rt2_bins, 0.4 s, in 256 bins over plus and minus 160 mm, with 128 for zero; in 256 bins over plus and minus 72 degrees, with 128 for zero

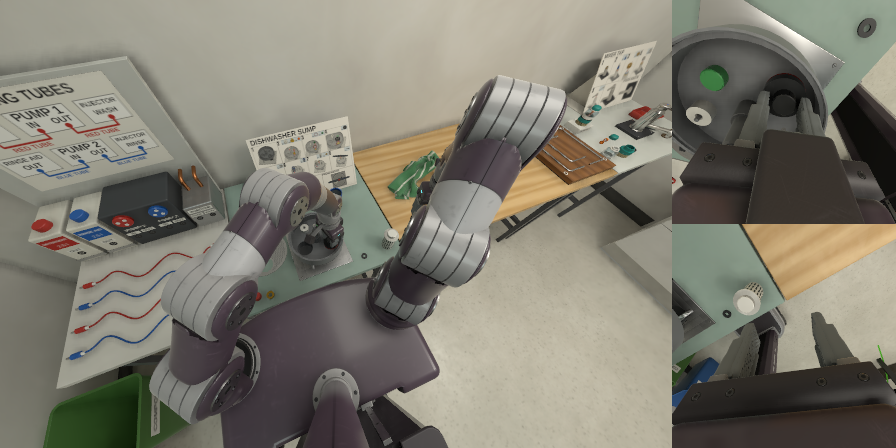R 274 -438 1087, -1 0 -100, -33 -94 0, 63. L 354 -137 956, 1 0 -100, -96 -29 0, 35. Base. Camera 4 -27 1691, 47 -18 -86, -36 -93 0

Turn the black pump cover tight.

0 128 128 128 128 128 128 85 128 128 128 128 128 129 255 128 128 128
